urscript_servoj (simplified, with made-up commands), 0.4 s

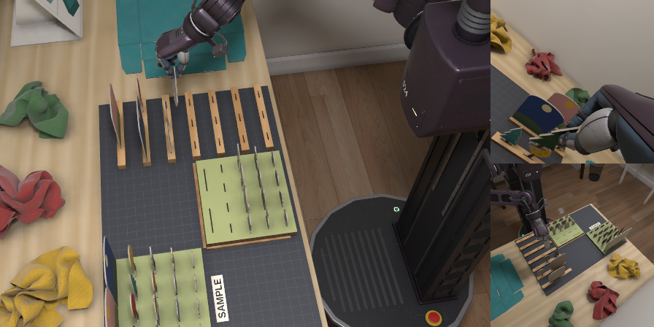R joints 99 48 -94 102 60 -70 64, 582 -172 235, 7 0 -100, 100 -6 7, 0, tips 12 31 105, 15 42 105, 6 37 58, -8 35 51, -18 34 46. Torso joints 656. Base. Camera 571 720 1206, -9 -55 -83, -99 16 0
servoj([1.7196, 0.8352, -1.6412, 1.7860, 1.0444, -1.2253, 1.1131])
rq_move(255)
set_thumb([0.012, 0.031, 0.105])
set_index([0.015, 0.042, 0.105])
set_middle([0.006, 0.037, 0.058])
set_ring([-0.008, 0.035, 0.051])
set_little([-0.018, 0.034, 0.046])
set_torso([0.656])
set_base([0.000, 0.000, 0.0000])

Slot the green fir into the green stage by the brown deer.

servoj([1.8460, 0.5699, -1.8982, 1.8845, 0.9966, -1.2464, 1.5582])
set_thumb([0.013, 0.040, 0.102])
set_index([0.015, 0.038, 0.104])
set_little([-0.017, 0.034, 0.047])
